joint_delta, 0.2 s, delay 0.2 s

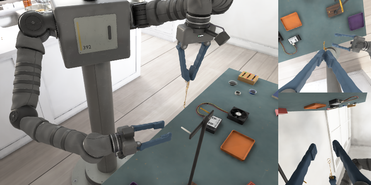R joints 39 21 -52 84 -67 50 85, 548 112 164, 6 100 0, -100 6 0, 46. L joints 112 34 -89 86 -121 132 4, 549 179 380, 0 0 -100, -2 -100 0, 0. Camera 1043 -197 746, -75 32 -58, 38 92 1

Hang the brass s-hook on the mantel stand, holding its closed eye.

R505502499507498495512473
